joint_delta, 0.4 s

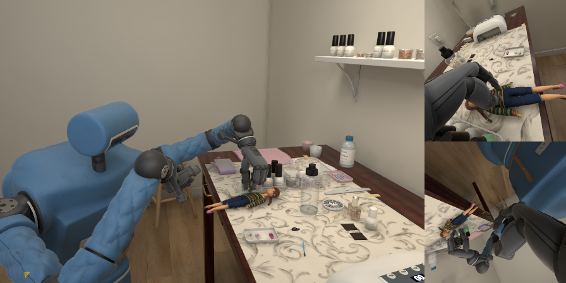R joints 109 12 -48 107 -69 70 42, 498 125 162, 15 99 -7, -76 7 -65, 3, tips 18 32 107, 25 61 109, 6 44 75, -13 40 67. L joints 148 86 -91 121 102 -76 28, 556 345 57, -7 -20 -98, -97 25 2, 3, tips 17 -33 123, 25 -60 124, 6 -44 75, -13 -40 67. Torso joints 10. Camera 1024 -525 502, -56 78 -28, 82 58 -1

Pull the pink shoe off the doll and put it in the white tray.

R515465461452529492626501t500500500i500501500m500500500r500500500 L499500500500500501500500t499501499i500500500m500500500r500500500
